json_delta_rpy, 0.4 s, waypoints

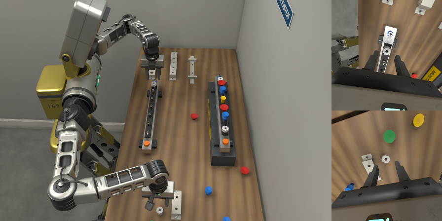R 344 -450 64, 0 1 -100, -99 14 0, 46. L 343 202 132, 0 0 -100, 99 -11 0, 46. Base. Camera 354 -1013 1113, 3 70 -71, 100 -5 -2

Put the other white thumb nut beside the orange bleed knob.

{"right": {"position": {"x": 0.8, "y": -7.0, "z": -12.7}, "rotation": {"roll": -0.6, "pitch": 0.0, "yaw": 1.0}}, "left": {"position": {"x": 0.0, "y": 0.2, "z": 0.0}}, "base": {"forward": 0.1, "left": 0.0, "turn_left": 0.0}}
